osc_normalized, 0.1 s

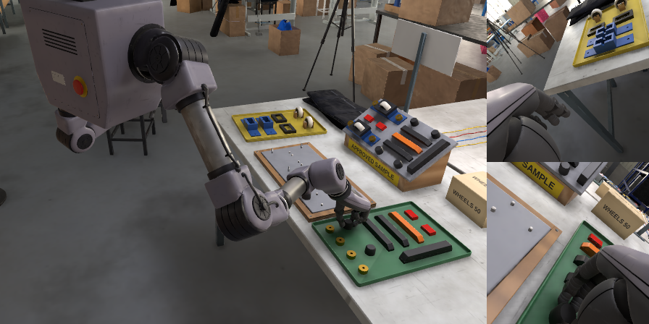R 396 -517 25, 0 0 -100, 86 -52 0, 20, tips 15 29 124, 22 64 125, 5 65 125, -11 40 63, -27 38 57. L 440 301 131, 0 0 -100, -100 0 0, 96, tips 15 12 123, 26 -105 124, 5 -106 125, -16 -106 122, -40 -102 103. Base. Camera -547 -845 773, 69 52 -50, 61 -79 2

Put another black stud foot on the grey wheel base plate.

[0.035, 0.026, 0.055, 0.000, 0.000, 0.000, 0.89, 0.000, 0.000, 0.000, 0.000, 0.000, 0.000, 0.000, -0.010, -0.005, 0.000, 0.000, -0.008, 0.000, 0.000, 0.000, 0.000, 0.000, 0.000, 0.000, 0.000, 0.000, -1.00, 0.000, 0.000, 0.000, 0.000, 0.000, 0.000, 0.000, 0.000, 0.000, 0.000, 0.000, 0.000, 0.000, 0.000, 0.000, 0.000, 0.000, 0.000]
